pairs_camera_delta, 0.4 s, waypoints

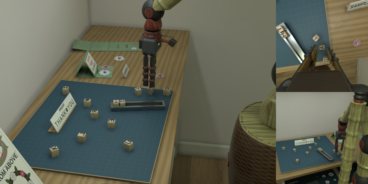R 50 -51 1670, -2 88 47, 32 -44 84, 36. Base. Camera 811, 1 -88 -47

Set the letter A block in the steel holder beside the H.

position x=-1 y=+25 z=+13 rotation rx=+0.0 ry=+0.4 rz=+0.2
